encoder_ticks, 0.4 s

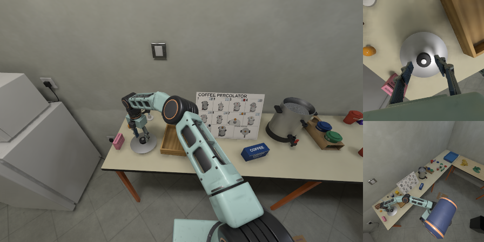R joints -23 77 40 49 -43 66 -102, 561 411 63, -1 0 -100, -40 -92 0, 70. Torso joints 413. Base. Camera 1 138 772, 71 3 -71, 4 -100 0
1791,2923,2501,2600,1561,2799,882,70,413,0,0,2048

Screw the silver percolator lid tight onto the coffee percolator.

1788,2942,2494,2595,1557,2781,882,70,413,0,0,2048
